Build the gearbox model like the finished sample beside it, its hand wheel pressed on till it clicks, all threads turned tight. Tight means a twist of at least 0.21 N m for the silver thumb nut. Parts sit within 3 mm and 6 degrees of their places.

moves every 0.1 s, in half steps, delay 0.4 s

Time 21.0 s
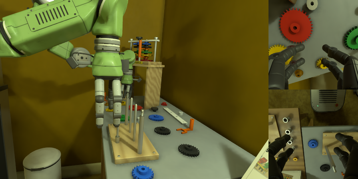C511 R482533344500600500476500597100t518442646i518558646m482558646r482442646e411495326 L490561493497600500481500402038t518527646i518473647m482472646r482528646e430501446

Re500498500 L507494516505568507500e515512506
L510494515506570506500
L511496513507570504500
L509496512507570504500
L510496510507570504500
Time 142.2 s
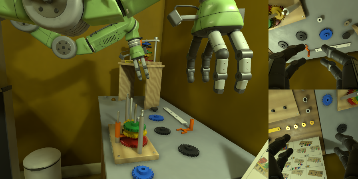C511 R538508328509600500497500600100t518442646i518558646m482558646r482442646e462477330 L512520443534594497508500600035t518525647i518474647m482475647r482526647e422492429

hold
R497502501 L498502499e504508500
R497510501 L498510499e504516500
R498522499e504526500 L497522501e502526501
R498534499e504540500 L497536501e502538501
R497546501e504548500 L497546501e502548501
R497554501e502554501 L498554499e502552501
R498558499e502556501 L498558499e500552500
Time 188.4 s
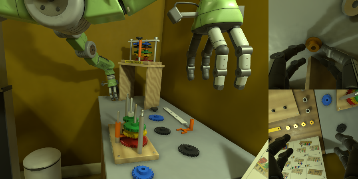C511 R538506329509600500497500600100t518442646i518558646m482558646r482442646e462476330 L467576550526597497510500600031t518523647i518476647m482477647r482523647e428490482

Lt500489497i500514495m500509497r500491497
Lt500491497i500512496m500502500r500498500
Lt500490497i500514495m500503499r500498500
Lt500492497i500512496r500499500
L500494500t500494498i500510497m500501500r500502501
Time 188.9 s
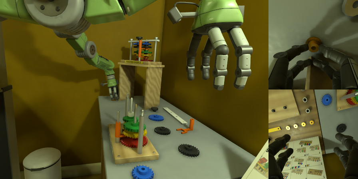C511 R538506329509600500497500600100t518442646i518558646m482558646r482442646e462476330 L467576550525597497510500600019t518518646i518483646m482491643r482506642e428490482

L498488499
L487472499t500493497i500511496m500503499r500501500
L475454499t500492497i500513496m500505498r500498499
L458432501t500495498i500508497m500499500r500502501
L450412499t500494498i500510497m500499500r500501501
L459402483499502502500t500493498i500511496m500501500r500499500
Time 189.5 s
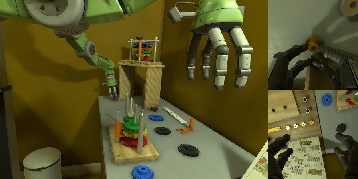C511 R538506329509600500497500600100t518442646i518558646m482558646r482442646e462476330 L466574550526597497510500600019t518518646i518482646m482491644r482507643e427490481

L478404462500504504500t500492497i500513496m500503499r500497499
L508420438500504507500t500490496i500514495m500504498r500496498
L535436419499504509500m500504498r500496498
L551452407498506511500
L559462405498506511500i500515495
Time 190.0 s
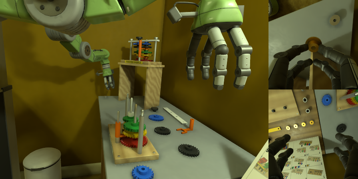C511 R538506329509600500497500600100t518442646i518558646m482558646r482442646e462476330 L457552547524597498511499599019t518518646i518483646m482492643r482507643e422492473

L563470407498506511500
L565476408499506509500
L567480407499506509500e520500461
L568482406498506511500
L570484407498506511500
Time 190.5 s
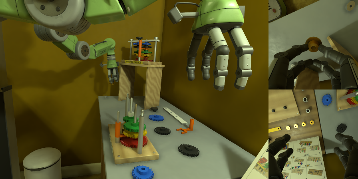C511 R538507329509600500497500600100t518442646i518558646m482558646r482442646e462476330 L470539524515599499515499599019t518517646i518483647m482493643r482506643e426492458

L570486407499504509500
L568488406500504507500
L567488405500504507500
L562488404500502507500
L559488402499502506500
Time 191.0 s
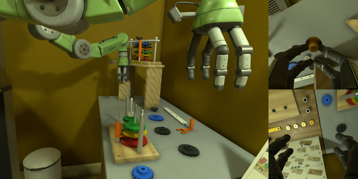C511 R538506329509600500497500600100t518442646i518558646m482558646r482442646e462476330 L486534502507600499519500598019t518517646i518483647m482493643r482506643e430491449

L553488399500502504500
L550486397501500503500
L546488397499498502500
L539488396497496501500
L531490393498494499500e513494470
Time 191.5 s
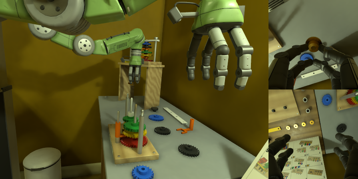C511 R538507329509600500497500600100t518442646i518558646m482558646r482442646e462476330 L503532477500600500521500598019t518517646i518483647m482493643r482506643e436487442

L524492391499492495500e505500468
L515494391497490494500e493502468
L506492390496486491500
L491494391498484487500
L481496392497482485500
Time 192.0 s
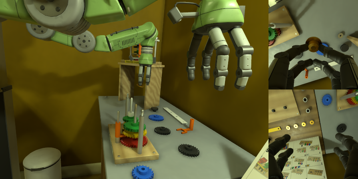C511 R538507329509600500497500600100t518442646i518558646m482558646r482442646e462476330 L515529445500600501517499599019t518517646i518483647m482493643r482506643e441484432

L474498393497480485500
L469500394497480485500
L470502400498482483500
L473506406500482484500
L477508420500484488500
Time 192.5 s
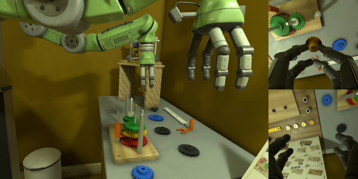C511 R538507329509600500497500600100t518442646i518558646m482558646r482442646e462476330 L514528418510599501503499600019t518517646i518483647m482493643r482506643e435485425

L481508436499488490500
L487510458500492493500
L491512476
L493508489
L497502498498500499500
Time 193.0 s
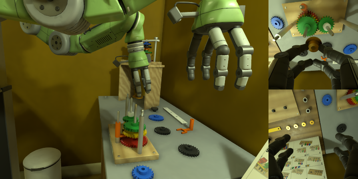C511 R538507328509600500497500600100t518442646i518558646m482558646r482442646e462476330 L508529392524597504486499599019t518517646i518483647m482493643r482506643e424488420

hold
hold
hold
hold
L496500502
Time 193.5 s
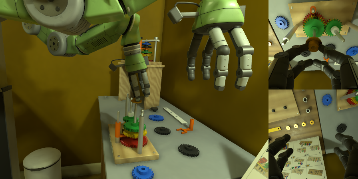C511 R538507329509600500497500600100t518442646i518558646m482558646r482442646e462476330 L507531388526597504484500599019t518517646i518483647m482493643r482506643e423489419

L495500504
hold
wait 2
L497500501
L498506499
L498508499
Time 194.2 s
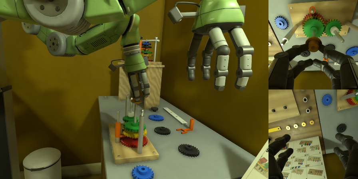C511 R538507329509600500497500600100t518442646i518558646m482558646r482442646e462476330 L507532389526597504484500599019t518517646i518483647m482493643r482506643e423489420

L498508499
L497508501
L497510501
L497510501
L497508501
L497506501
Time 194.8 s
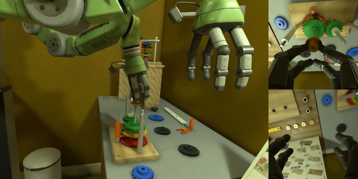C511 R538507329509600500497500600100t518442646i518558646m482558646r482442646e462476330 L507534389526597504484500599019t518517646i518483647m482493643r482506643e423490420

hold
hold
hold
L497516501e497496501
L497536501
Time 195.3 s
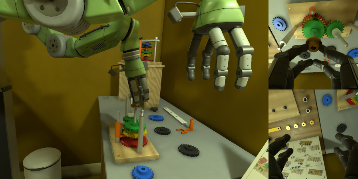C511 R538507329509600500497500600100t518442646i518558646m482558646r482442646e462476330 L507536389526597504484500599019t518517646i518483647m482493643r482506643e423490420

L497548501
L497552501
L497546501
L497536501
L497524501
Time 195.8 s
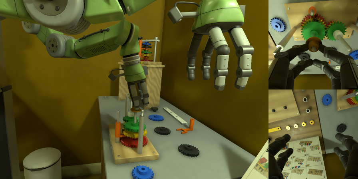C511 R538507329509600500497500600100t518442646i518558646m482558646r482442646e462476330 L507541389526597504484500599019t518518646i518483647m482493643r482506643e422490420

L497516501t500491497i500515494
L497508501
hold
hold
R499504502 Lt500495498i500507497m500502499r500498499
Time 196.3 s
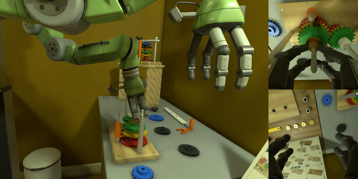C511 R538507329509600500497500600100t518442646i518558646m482558646r482442646e462476330 L507552389526597504484500599019t518518646i518483647m482493643r482506643e421494421

R500510500 L499498502t500499500i500500501m500501500r500499500
Lt500501500i500499500m500499500r500501500
L500490500t500502500i500499500m500498500r500502500
L504464505501492503500t500502500i500498500m500497500r500503500
L512434511500482504500t500503500i500497500m500497500r500503500
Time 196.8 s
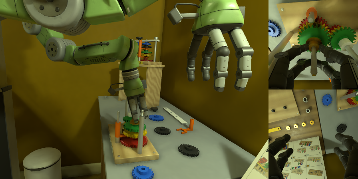C511 R538507329509600500497500600100t518442646i518558646m482558646r482442646e462476330 L506552389526597504484500599019t518518646i518483646m482493643r482506643e421494421

L530418524497460510500t500504500i500495500m500490502r500511502
L546418540494438515500t500502500m500489503r500512503
L552426558494428515500t500501500m500489503r500511503
L546436573493424512500m500493502r500507502
L538448586493424508500m500496501r500504501
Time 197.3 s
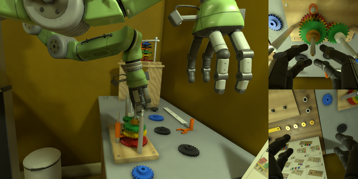C511 R538508328509600500497500600100t518442646i518558646m482558646r482442646e462477330 L510541391521598507469500595028t518523647i518479647m482488643r482511643e427489419

L532458597495426504500
L525466597496430502500
L519472587497438501500m500499500r500501500
L516482569500452500500
L510490550501466498500
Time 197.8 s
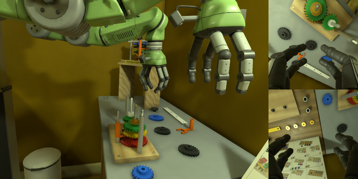C511 R539508328509600500497500600100t518442646i518558646m482558646r482442646e462477330 L521526409506599509419500559031t518524647i518477647m482477646r482522646e441477419

L506494526501482498500
L499496509
hold
hold
L498498499500500500500
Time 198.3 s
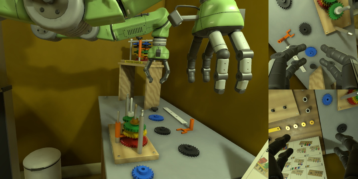C511 R538508329509600500497500600100t518442646i518558646m482558646r482442646e462477330 L526521428502600508401500517031t518524647i518477647m482476646r482524647e448470425

hold
B502501495
B509505482
B518511463
B526515448
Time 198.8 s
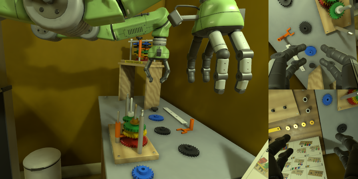C511 R538508328509600500497500600100t518442646i518558646m482558646r482442646e462477330 L526520428502600509401500516031t518524647i518477647m482476646r482524647e448470425

R505502507 B530517441
B529516443
B525514451
B517509467
B507504485
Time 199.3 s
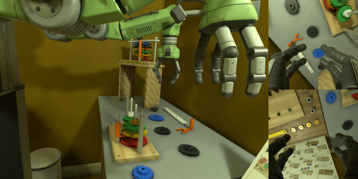C511 R538508319509600499509500600100t518442646i518558646m482558646r482442646e464477330 L538520419503600509404500528031t518524647i518477647m482476646r482524647e459470426

hold
hold
hold
hold
hold
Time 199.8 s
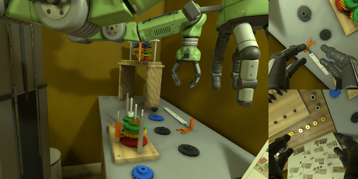C511 R539508309508600498521500598100t518442646i518558646m482558646r482442646e465477329 L552521409503600508408500540031t518524647i518477647m482476646r482524647e475470425

hold
hold
hold
hold
L505498512501484498500
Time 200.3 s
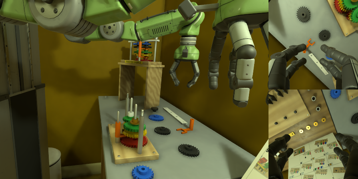C511 R539508309508600498521500598100t518442646i518558646m482558646r482442646e465477329 L551521409503600508408500540031t518524647i518477647m482476646r482524647e476470425

L520502525501466498500
L534520538503448499500
L540540546502438501500
L541556545500434500500
L540562544501432498500
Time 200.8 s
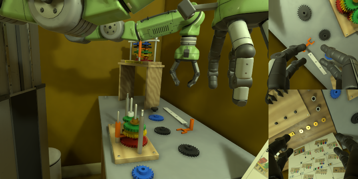C511 R538508309509600498521500598100t518442646i518558646m482558646r482442646e465477329 L552520410503600509405500532031t518524647i518477647m482476646r482524647e476470425

L541566542499432497500
L540570539499434497500
L537570535499438497500
L535566532500444496500
L528556528500454496500
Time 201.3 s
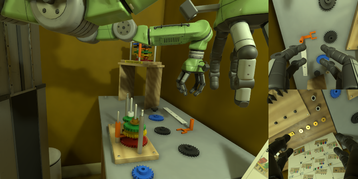C511 R539508309509600498521500598100t518442646i518558646m482558646r482442646e465477329 L563534422496599510403499474031t518524647i518477647m482476646r482524647e487469427

L519548520499466497500
L509534512499480497500
L500524507499490497500
L498512503
hold
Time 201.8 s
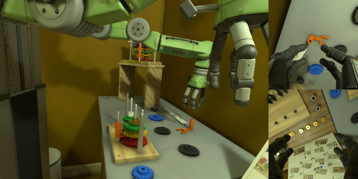C511 R539508309509600498521500598100t518442646i518558646m482558646r482442646e465477329 L573551430493600507428499431031t518524647i518477647m482476646r482524647e501469431

L497498501501500498500
hold
hold
hold
hold
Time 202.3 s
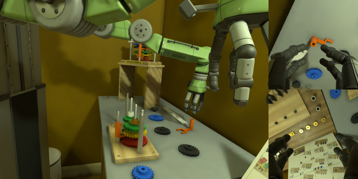C511 R539508309509600498521500598100t518442646i518558646m482558646r482442646e465477329 L574556431493600506433500426031t518524647i518477647m482476646r482524647e504470432

L492520507500502500500
L486544513500504500500
L485550510498504499500
L491542508498504499500
L493532505
L496520502
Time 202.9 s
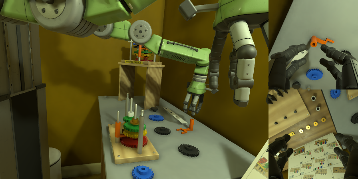C511 R539508309509600498521500598100t518442646i518558646m482558646r482442646e465477329 L573559432493600506433500426031t518524647i518477647m482476646r482524647e504471432

L497510501
hold
hold
hold
Lt500494500i500506500m500505500r500495500
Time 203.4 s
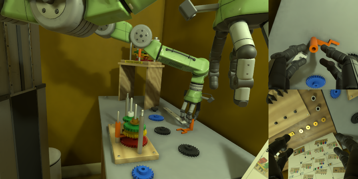C511 R539508309509600498521500598100t518442646i518558646m482558646r482442646e465477329 L572569433493600506431500428031t518524647i518477647m482476646r482524647e504475433

L497498501500498500500t500488500i500511500m500511500r500489500e500504500
Lt500489500i500512500m500511500r500488500e498506499
Lt500497499i500505499m500504499r500496499
Lt500493497i500512495m500509496r500490496
L496498500t500487493i500520490m500516492r500484492
Lt500484492i500522489m500519491r500481491
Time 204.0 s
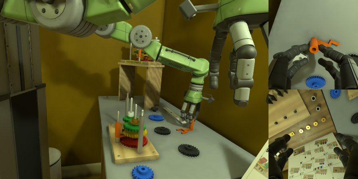C511 R539508309509600498521500598100t518442646i518558646m482558646r482442646e465477329 L572569433494600506431500427017t518516647i518483647m482483647r482517647e504476433

Li500521490m500513494r500487494
Lt500484493i500522490m500512494r500488494
Lm500512495
L497494501
L497488501501504498500e494508499
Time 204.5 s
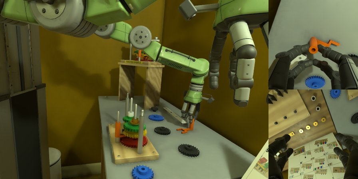C511 R539508309509600498521500598100t518442646i518558646m482558646r482442646e465477329 L571569433494600506432500427012t518514646i518486646m482494642r482505642e504476433

L493468500501510498500e478518499
L485450498500520500500e468518500
L473438494500544500500
L462438490499564502500
L457440487499572502500
L459442488499576502500
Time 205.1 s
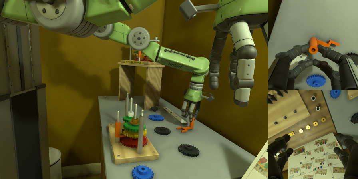C511 R539508309508600498521500598100t518442646i518558646m482558646r482442646e465477329 L571566433494600507429501430012t518514646i518486646m482494643r482505643e501478433

L460446486499576502500
L461448484499576502500
L458450480499576502500
L457452478499576502500
L454454476499576502500
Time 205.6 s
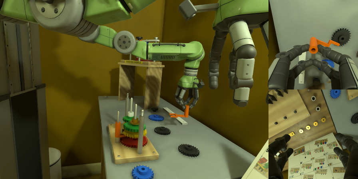C511 R539508309508600498521500598100t518442646i518558646m482558646r482442646e465477329 L562550431499600508403501478012t518514646i518486646m482494643r482505643e486483432

L450458471499576502500
L447462465501576503500
L442464460501576503500
L438468455499576502500e456508496
L433472452499576502500e455510497
